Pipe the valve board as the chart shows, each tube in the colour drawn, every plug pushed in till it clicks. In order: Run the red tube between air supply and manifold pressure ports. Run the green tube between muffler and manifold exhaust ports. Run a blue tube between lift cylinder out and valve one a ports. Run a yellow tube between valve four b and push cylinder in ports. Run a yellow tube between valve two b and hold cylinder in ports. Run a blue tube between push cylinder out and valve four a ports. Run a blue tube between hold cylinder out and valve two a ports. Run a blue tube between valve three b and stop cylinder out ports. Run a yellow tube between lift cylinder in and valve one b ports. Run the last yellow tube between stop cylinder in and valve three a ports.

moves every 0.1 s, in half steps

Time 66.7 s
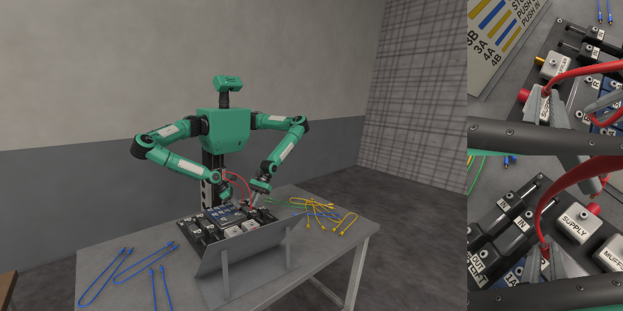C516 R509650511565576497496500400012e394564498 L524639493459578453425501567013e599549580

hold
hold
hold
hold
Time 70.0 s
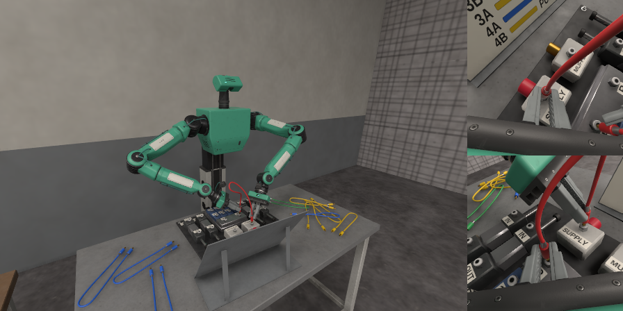C516 R510654510588548496496499400012e378588513 L526656492468578446415501553013e597563579

R501514502499502498500 L501506504
R501512502
R503510503501500502500
L499504503
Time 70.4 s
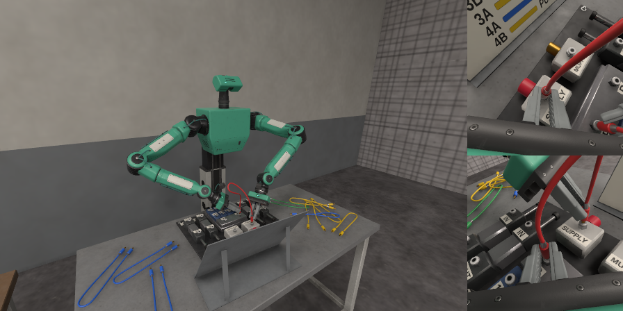C516 R510656510588547496496499400012e377591515 L526657492467578446415501553013e597564579

hold
hold
hold
R503504503 L499504504
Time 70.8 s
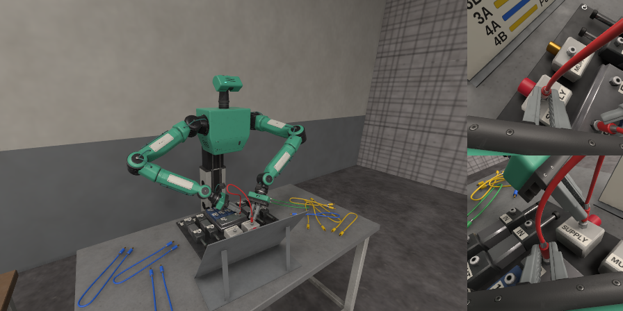C516 R510656510588548496496499400012e377590515 L526657492468578446415501553013e597564578

R503508503 L499508504
R503514503 L499514503
R503516503 L499518503
R503518503e506518505 L499520503
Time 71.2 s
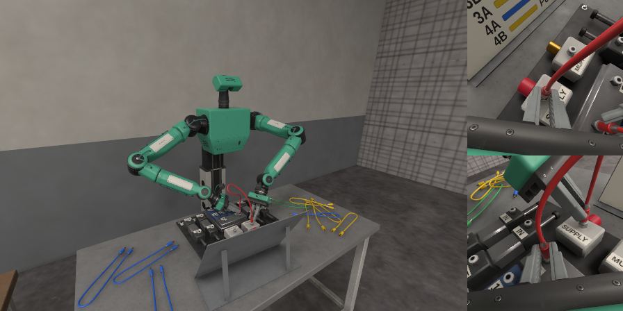C516 R510657510588546496496499400012e377592515 L526658492468577445415502553013e597565579

R503520503 L499522503
hold
hold
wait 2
R503508503 L499508503
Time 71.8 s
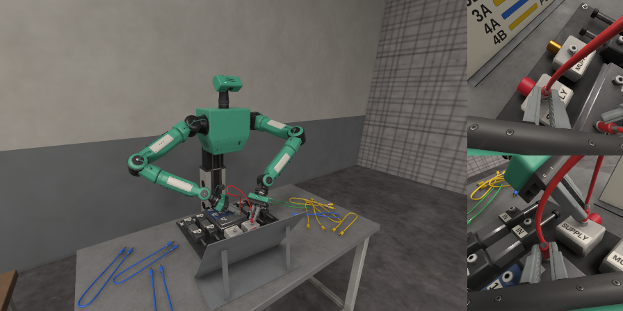C516 R510658510589546496496499400012e377593516 L526659492467577445415501553013e597566579

R503502503 L499502503
R503498503 L499500504
R503496503 L499496504
hold
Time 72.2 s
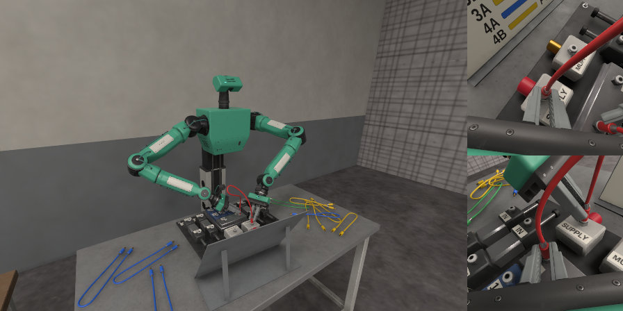C516 R510658510588547496496500400012e377593516 L526659491467578446415501553013e597566579

R503494503 L499494504
hold
hold
R503494503500500500515 L499494504500500500515
